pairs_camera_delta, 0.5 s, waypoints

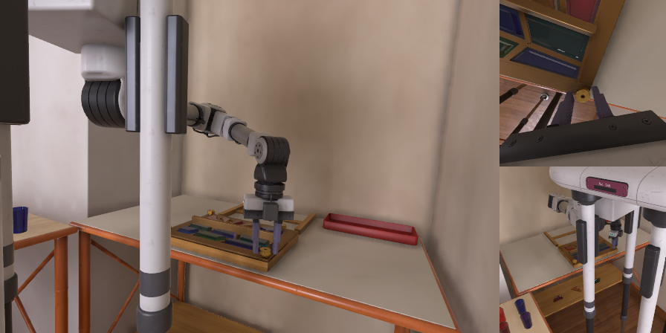R 36 187 644, -6 99 10, 100 5 8, 34. Base. Camera 297, 6 -99 -10

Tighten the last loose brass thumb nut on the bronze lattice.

position x=+0 y=+0 z=+0 rotation rx=-0.2 ry=+2.2 rz=+0.2 grip=-34 | base forward=+0 left=+0 turn_left=+0.0
